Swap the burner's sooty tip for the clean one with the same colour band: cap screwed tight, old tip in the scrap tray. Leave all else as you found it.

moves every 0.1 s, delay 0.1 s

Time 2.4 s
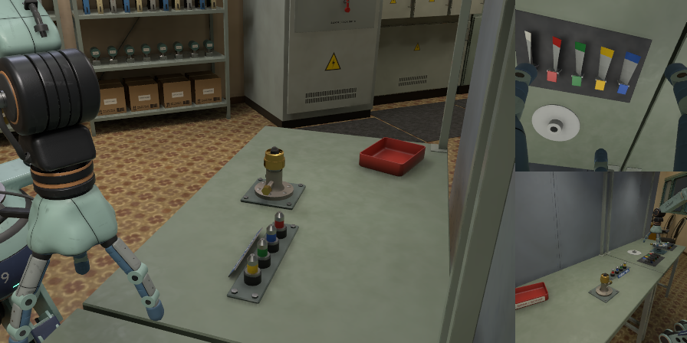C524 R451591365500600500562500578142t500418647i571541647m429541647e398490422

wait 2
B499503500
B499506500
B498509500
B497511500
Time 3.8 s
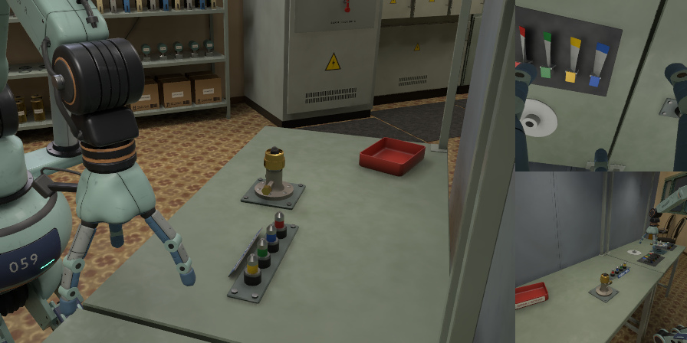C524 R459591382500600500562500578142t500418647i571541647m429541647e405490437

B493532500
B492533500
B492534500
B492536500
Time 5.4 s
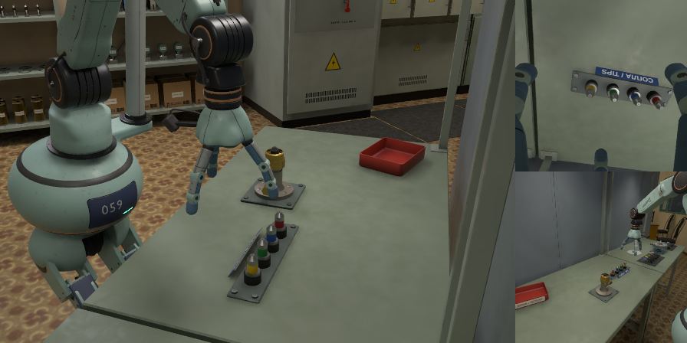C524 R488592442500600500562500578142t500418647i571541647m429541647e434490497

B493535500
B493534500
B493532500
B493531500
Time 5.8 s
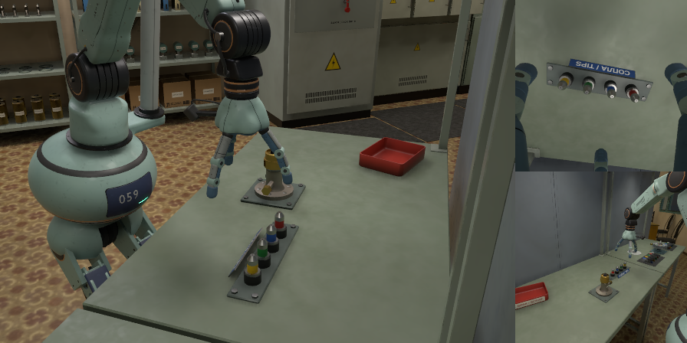C524 R495592456500600500562500578142t500418647i571541647m429541647e441490511

B493529500
B494526500
B494524500
B495522500
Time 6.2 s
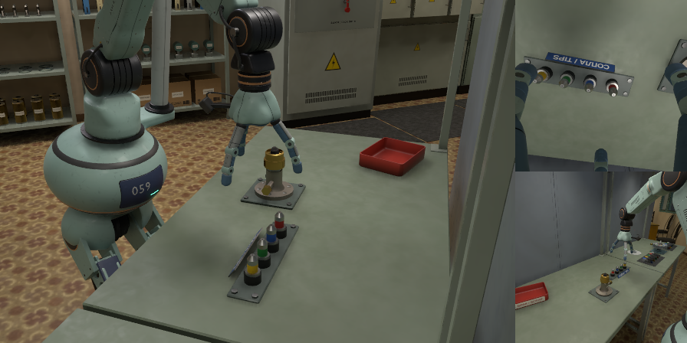C524 R500591467500600500562500578142t500418647i571541647m429541647e446490523

B496520500
B496518500
B497515500
B497512500
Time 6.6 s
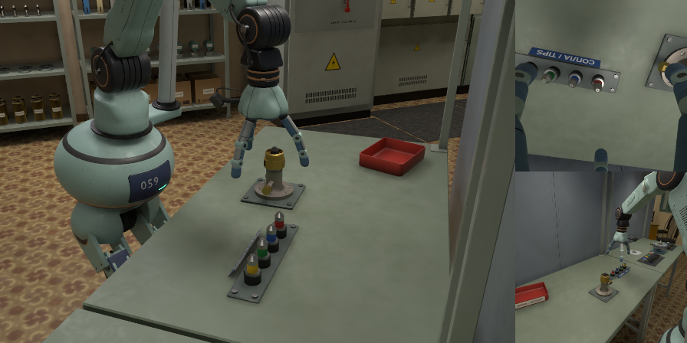C524 R504592475500600500562500578142t500418647i571541647m429541647e450490531

B498509500
B498507500
B499504500
hold
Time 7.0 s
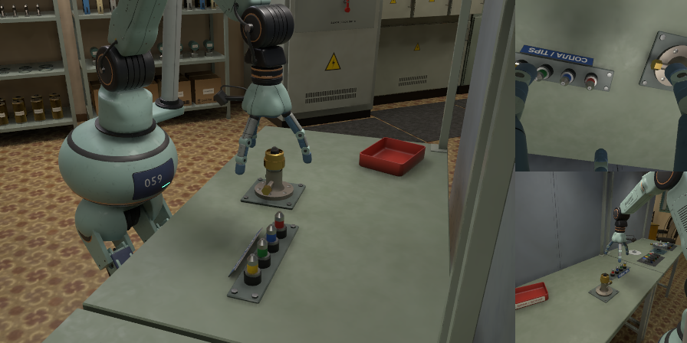C524 R506591479500600500562500578142t500418647i571541647m429541647e452490535

hold
R501499504500513500500t500502500i498499500m502499500
R502497510500527500500t500512500i490494500m510494500
R502495514500539500500i490494500m510494500
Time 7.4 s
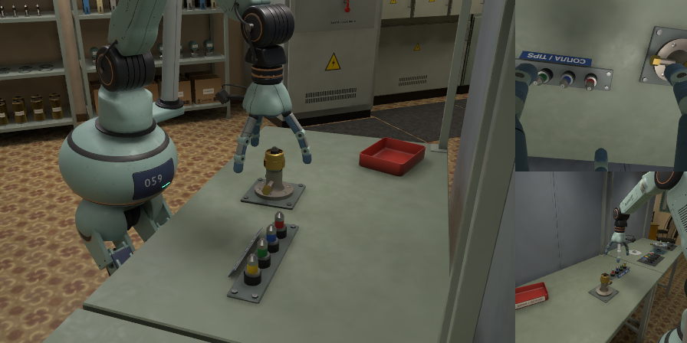C524 R506591480500600500572500569142t500420647i569540647m431540647e452490536

R502495516500547500500t500510499i491495499m509495499
R503496518500551500500t500506499i491495499m509495499
R503497518500552500500t500505500i490495500m510495500
R503497518500552500500t500505500i489494500m511494500
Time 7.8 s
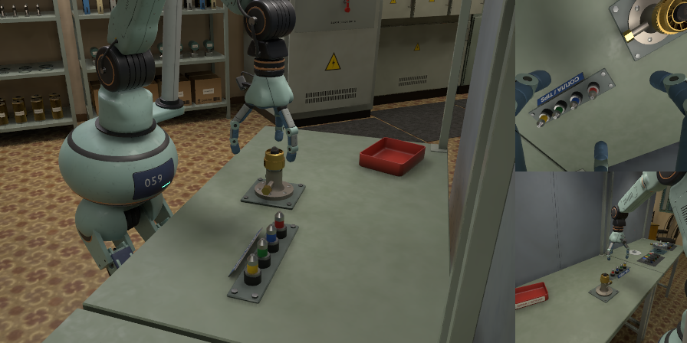C524 R507589487500600500600500506114t500434646i555532646m445532646e451488540

R503498517500551500500t500507500i489494500m511494500
R503498517500551500500t500508500i490494500m510494500
R503499518501552499500t500509500i496497500m504497500
R503500518501553499500t500509500i497498500m503498500
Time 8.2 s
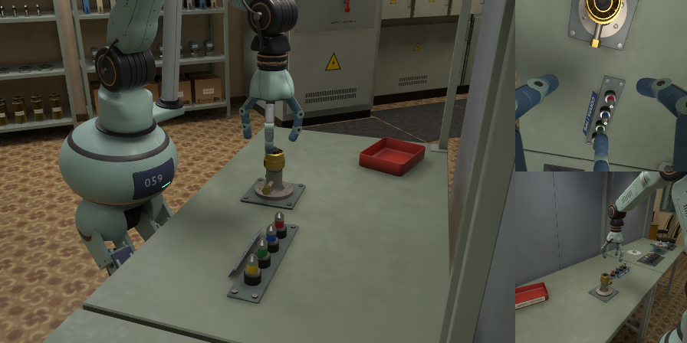C524 R508588495500600500575500434089t500442646i543525647m457525647e449486544

R503500517500552500500t500509500
R503501518500552500500t500500501i494496499m506496499
R503502518500552500500t500512499i479488496m521488496
R503503518500552500500t500506499i494496499m506497499
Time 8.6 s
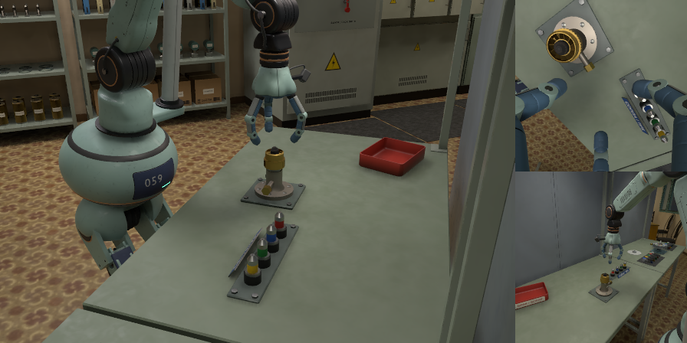C524 R510589503500600500506500400077t500450647i538522646m462522646e448484547

R503503517500552500500t500501500i506504501m494504501
R503504517500552499500
R503504518500551499500
R503505518500551500500
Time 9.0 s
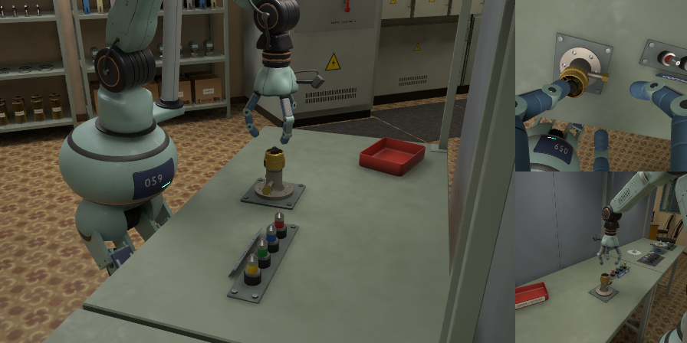C524 R511590509500600500441500419073t500454647i538522646m462522646e448483550

R503506518501552500500
R503506517500551500500
R502506516500549500500
R502505513500537499500
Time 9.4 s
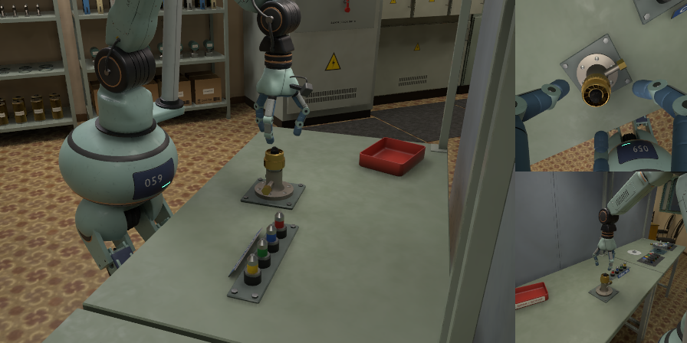C524 R512593518500600500400500492078t500453647i540523646m460523646e448482552

R501504508500525500500
R501502504500513500500
hold
hold
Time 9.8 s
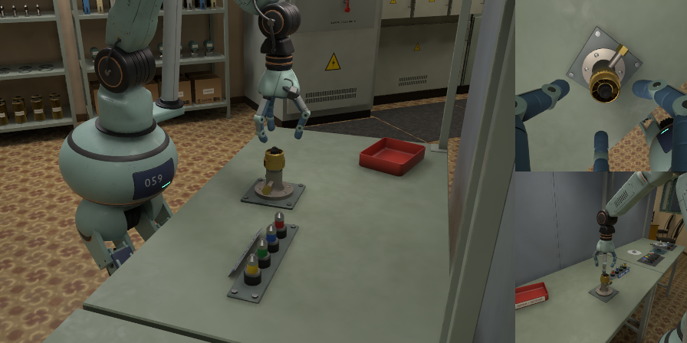C524 R513594521500600500403500524078t500453647i540523646m460523646e448482553

hold
R496511500t500505500i496497500m504497500
R494523500
R495529500t500505500i496497500m504497500
R497531500t500504499i495497499m505497499
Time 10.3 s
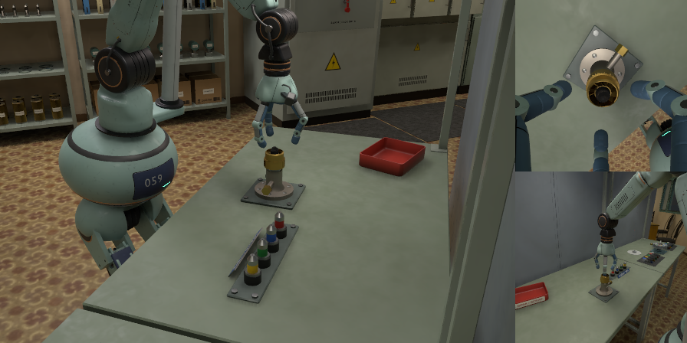C524 R512599521500600500403500524071t500456647i538522646m462522646e450483552

R498526500t500516496i481489495m519489495
R500518500t500505500i496498500m504498500
R500509500t500502500i497499500m503499500
Rt500497502i504503503m496502503
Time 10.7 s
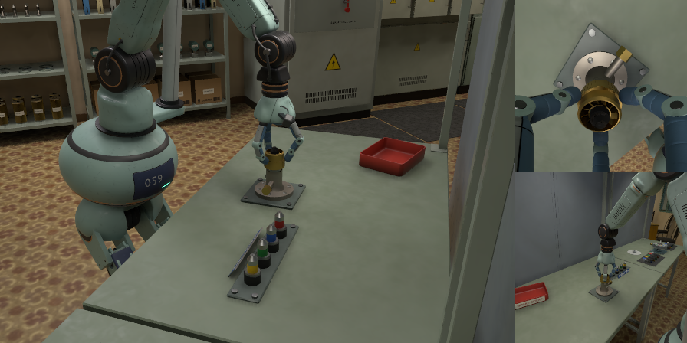C524 R511610521500600500403500524047t500467645i526515644m473515644e455486549

Rt500499501
Rt500505501i497498501m503498501
Rt500505500m505497500
Rt500506500i495497500m506497500
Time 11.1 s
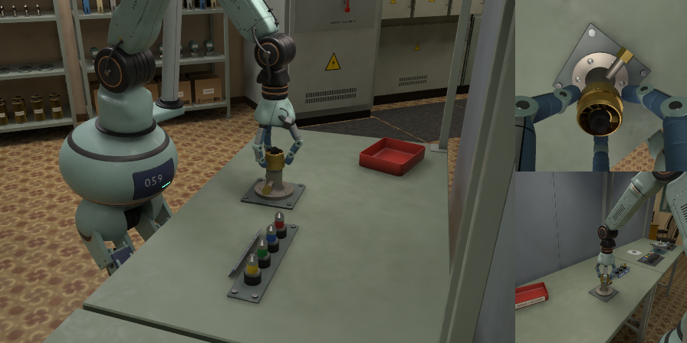C524 R511611521500600500403500524050t500467647i528516647m472516647e455487549

Rt500502499i499499499m502499499
Rt500515494i483490492m518490492
R500501500t500527487i468482481m532481480
Rt500536481i460477471m541476470
Rt500534482
R499500500
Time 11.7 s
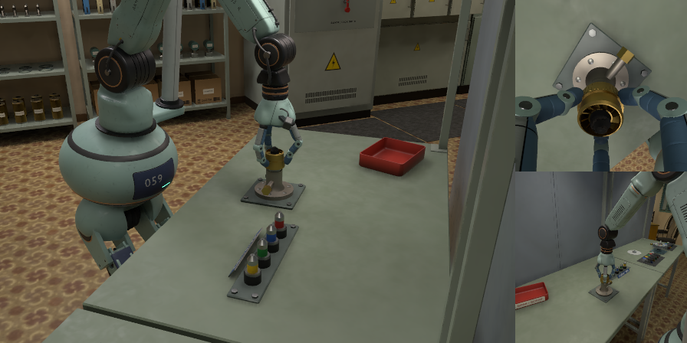C524 R511611521500600500403500524043t500470646i524515646m475515646e455487549

hold
hold
R499500500500479500500
R499500499500457500500
R499500499500448500500
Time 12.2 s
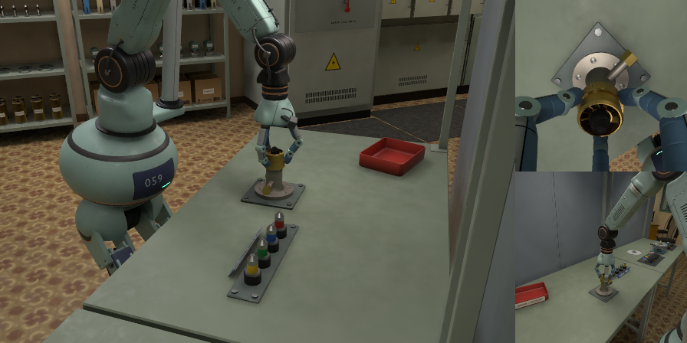C524 R511611521500600500400500503042t500470646i524515646m474514646e455487549

R500500499500447500500
R500500499500447501500i463476472m540478471
R499500499500446501500
R499500499501447500500
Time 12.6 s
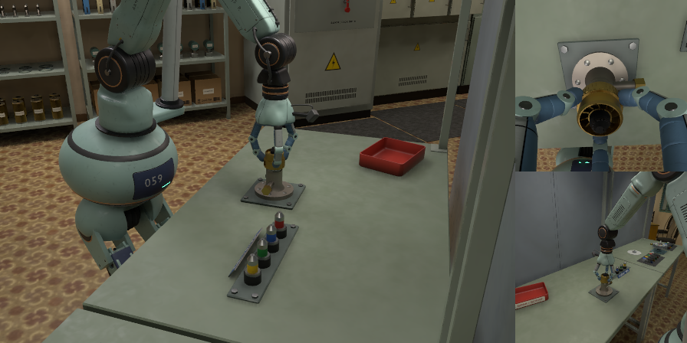C524 R511611521500600500421500439042t500470646i524515645m474514646e455487549

R500500499501448500500
R500500499500448500500
R500500499500447500500
R500500499500448500500
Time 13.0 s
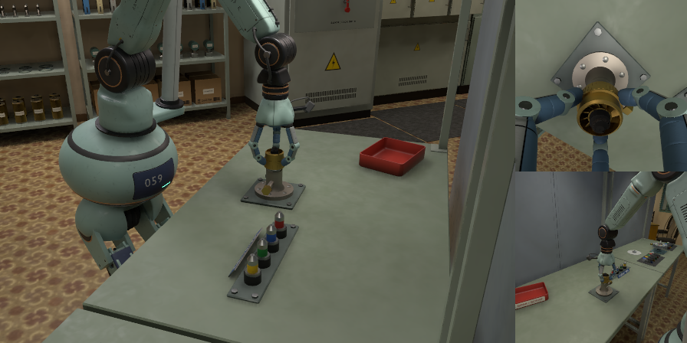C524 R511611521500600500488500401042t500470646i524515645m474514646e455487548

R500500499500448500500
R500500499500447501500
R500500499500447501500
R500500499500447500500
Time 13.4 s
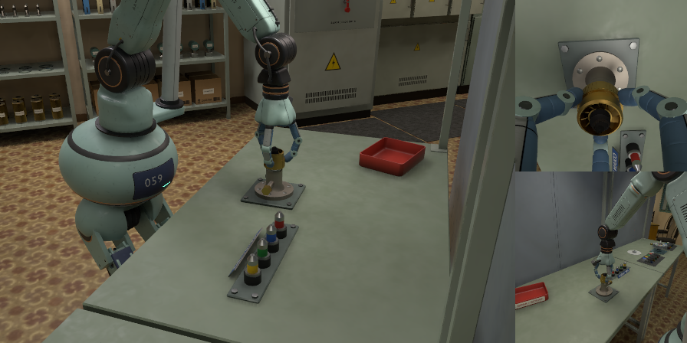C524 R512610521500600500568500427042t500470646i524514645m475514646e455487548

R500500499500447500500
R500500499500448500500
R500500499500447500500
R500500499499448500500
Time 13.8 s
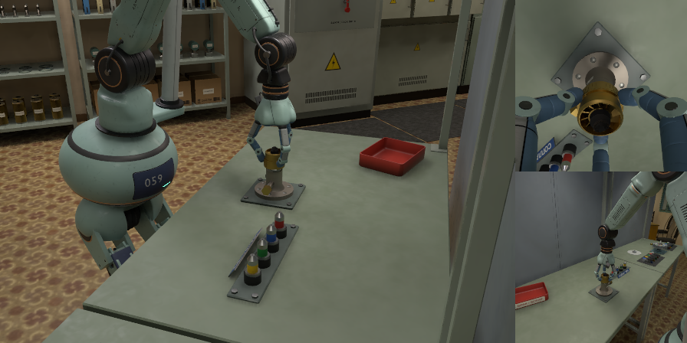C524 R511610521500600501600500498042t500470646i524515645m475514646e455487548

R500500500499448500500
R500500500499448501500
R500500499500447501500
R500500499500447500500i463475473m540478471
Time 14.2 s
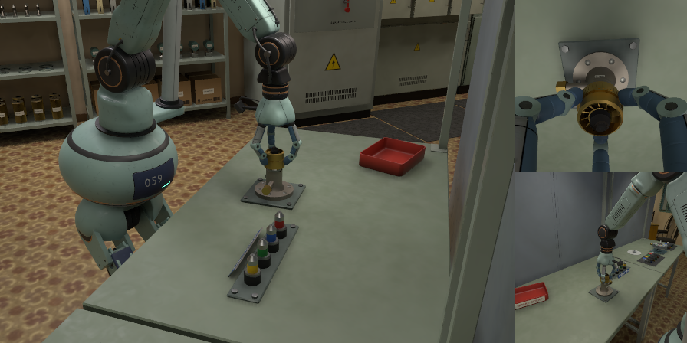C524 R511610522500600500572500569042t500470646i524515645m475514646e455487549

R500500500500448499500
R500500500499448500500
R500500500499448500500
R500500500500448500500
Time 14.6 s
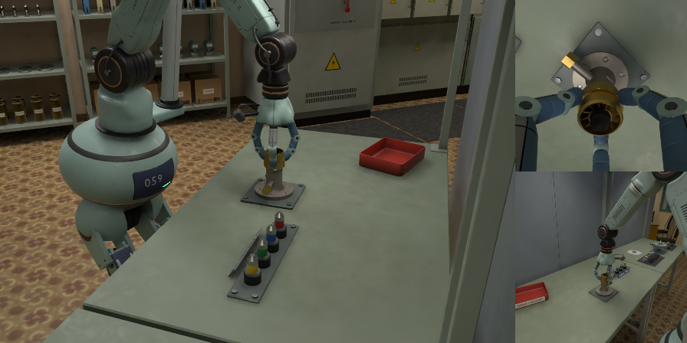C524 R511610521500600500502500600042t500470646i524514645m475514646e455487549

R500500500500448500500t500527488i470480482m532482481
R500501500500447499500t500509497i489493496m512493496
R500500500500452499500t500499500i501500500m499500500
R500500500500470500500t500497500i502501500m498501500
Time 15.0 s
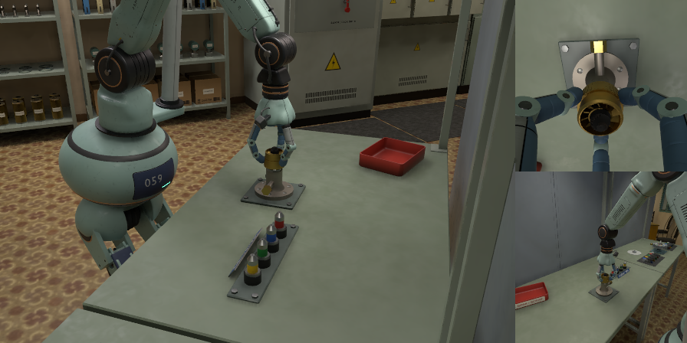C524 R511610521500600500438500579043t500470646i525515646m475515646e455487549

R500501500500490500500t500496500i504502500m497502500
Rt500492500i508504500m493505500
Rt500494500i508504500
Rt500497500i505502500m496503500
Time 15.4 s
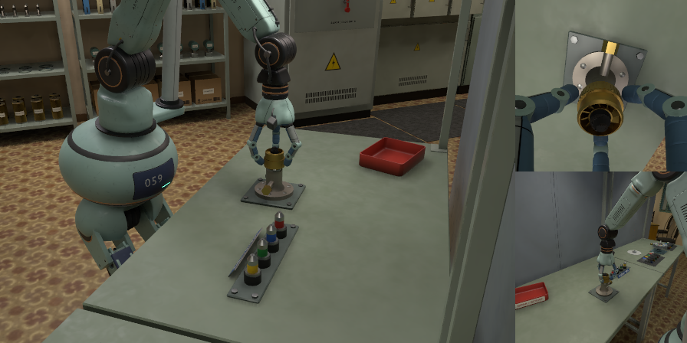C524 R511610521500600500420500559058t500462646i531518646m469518647e455487549

R500500500500507500500i501501500
R500500500500527500500
R500500500500546500500
R500500500500555500500
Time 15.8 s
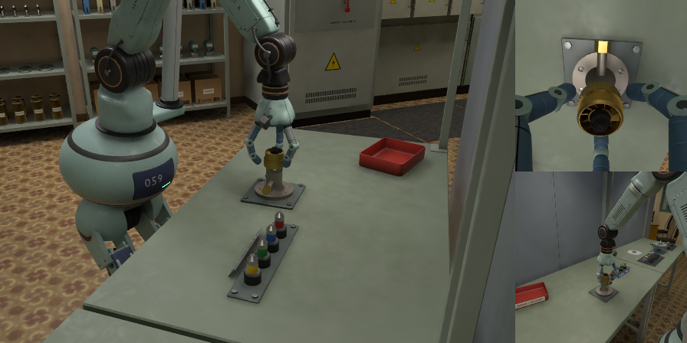C524 R511610521500600500438500579063t500461646i534520646m466520647e455487549

R500500500500556500500
R500500500500556500500
R500500500500555500500
R500500500500556500500
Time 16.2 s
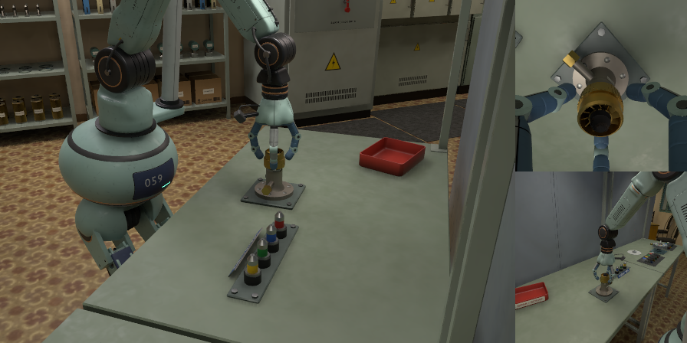C524 R511610521500600500517500599063t500461646i534520646m466520647e455487549

R500500500500556500500
R500500499500556500500
R500500499500555500500
R500500500500555500500
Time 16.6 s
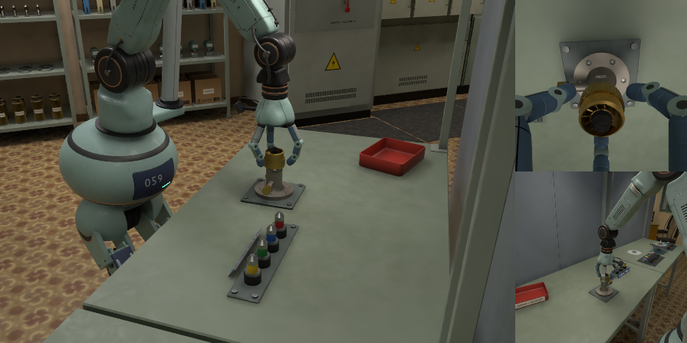C524 R511610521500600500579500561063t500461646i534520646m466520647e455487549

R500500500500556500500
R500500500500555500500
R500500500500555500500
R501500500500556500500
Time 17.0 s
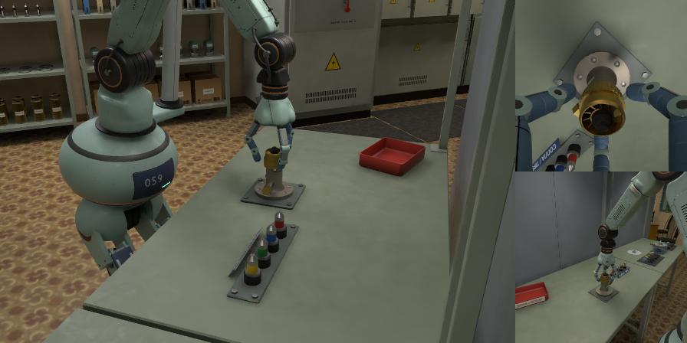C524 R511610521500600500599500483063t500461646i534520646m466520647e455487549

R501500500500555500500
R500500500500556500500
R500500500500556500500
R500500500500556500500
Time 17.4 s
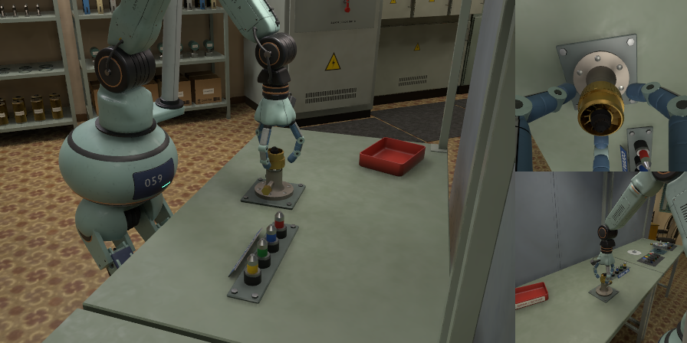C524 R511610521500600500545500411063t500461646i534520646m466520647e455487549

R500500500500556499500
R500500500500554499500
R500500500500555500500t500508500i494496500m507496500
R500500500500556500500t500511500i490494500m510494500
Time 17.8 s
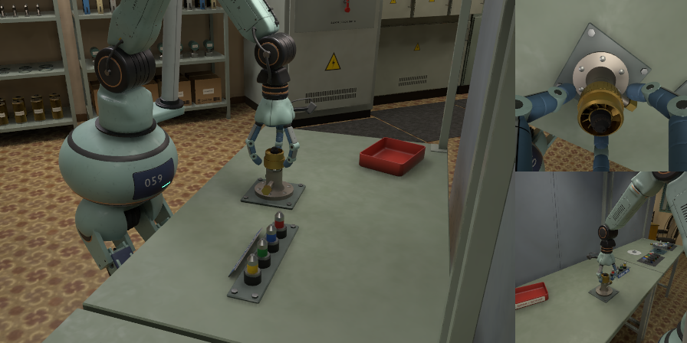C524 R511610521500600500463500407062t500461646i534520646m466520647e455487549

R500500500500541500500t500511500i491494500m510494500
R500500500500501500500t500504499i494497499m506496498
R500500500500463500500t500516493i481489491m520488490
R500500500500446500500t500528486i468480479m534480478
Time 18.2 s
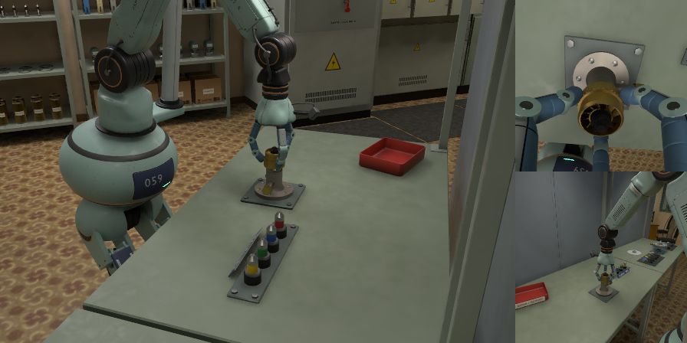C524 R511610521500600500439500421046t500469647i526516646m473515647e455487549

R500499500500444500500t500533482i463477473m539478471
R500499500500444500500t500532483i464478474m539478472
R500499499500445500500m538479473
R500499499500444500500i464477475
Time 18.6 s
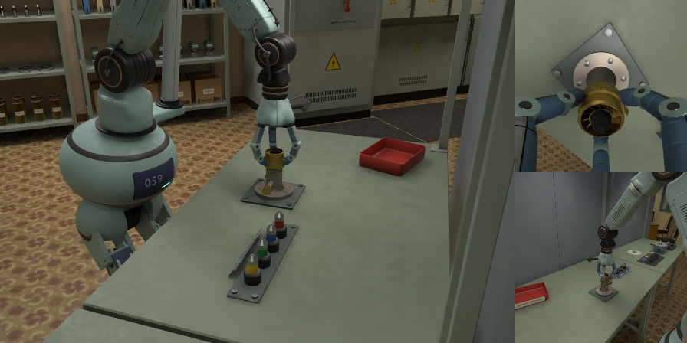C524 R511611521500600500517500401043t500471645i525516645m475514646e455487549

R500499499500444500500
R500499499500444500500
R500499499499445500500
R500499499499445500500
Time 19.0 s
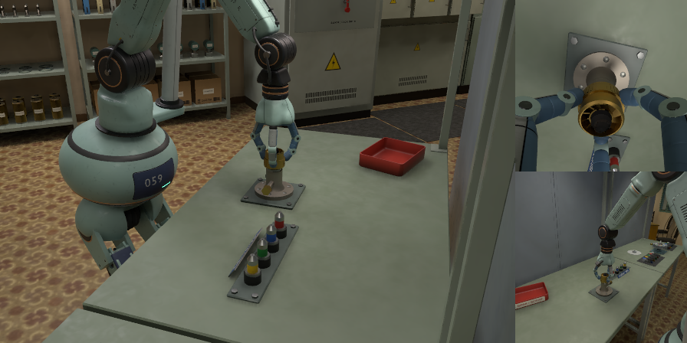C524 R511610521500600501579500439043t500471645i525515645m475515646e455487548

R500499499500444500500
R500499499500444500500
R500499499500445500500
R500499500500445500500
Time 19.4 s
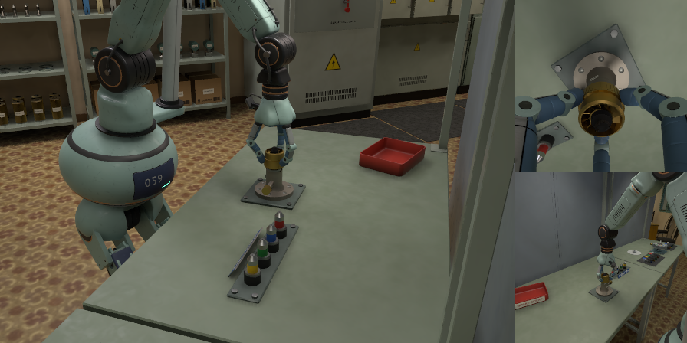C524 R511610521500600500598500517043t500471645i525515645m475515646e455487549

R500499500500445500500
R500499500500445500500
R500499500500444500500t500530484i464476474m538478473
R500499500500444500500
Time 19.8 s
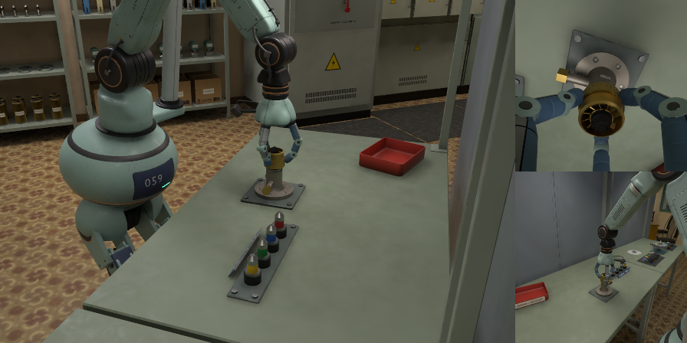C524 R511610521500600500544500590043t500471645i525516645m475515646e455487548

R500499500500445500500
R500499500500444499500
R500499500500445499500t500521491i475483486m527484485
R500499500500445500500t500505499i493496498m507496498
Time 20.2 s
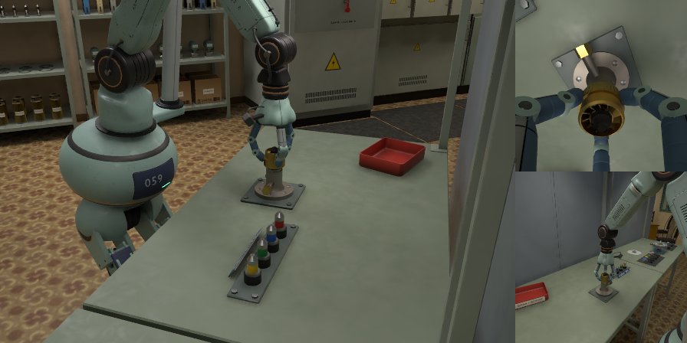C524 R511610521500600500463500593043t500471645i525515645m475515646e455487549

R500499500500452500500t500498500i501501500m499501500
R500499499500472500500t500497500i503502500m497502500
R500500500500491500500t500494500i505502500m494503500
R500500500t500493501i507502501m494504500
